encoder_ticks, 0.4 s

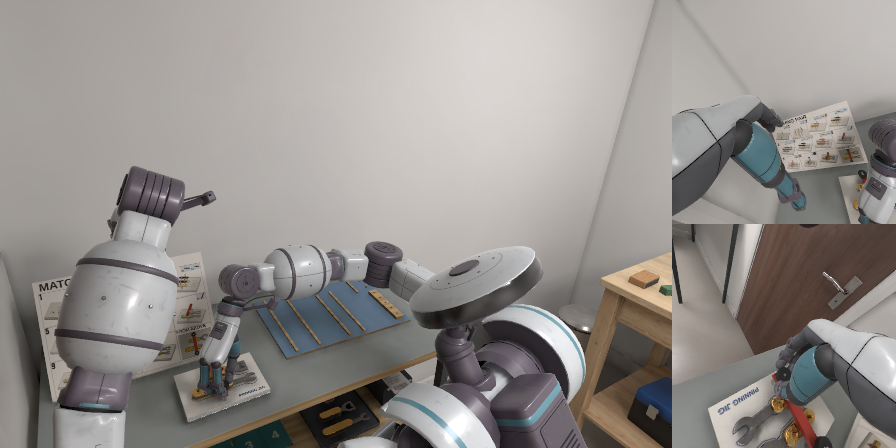R joints 128 10 -82 90 111 -67 -33, 625 266 74, 0 -1 -100, -36 93 -1, 20, tips 21 38 153, 34 78 154, 9 79 154. L joints 144 68 -54 106 82 -96 38, 659 396 450, 24 -8 -97, -97 -4 -24, 119, tips 22 14 152, 30 -130 154, 6 -130 154. Torso joints 272. Base. Camera -163 690 884, 64 -65 -40, -70 -71 3
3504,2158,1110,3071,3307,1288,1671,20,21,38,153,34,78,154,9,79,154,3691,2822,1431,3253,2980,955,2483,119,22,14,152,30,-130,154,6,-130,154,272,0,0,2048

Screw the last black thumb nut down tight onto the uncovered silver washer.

3605,2205,1003,3211,3077,1450,2224,5,23,54,148,32,70,152,8,71,151,3690,2823,1430,3254,2979,955,2483,119,22,14,152,30,-130,154,6,-130,154,273,0,0,2048
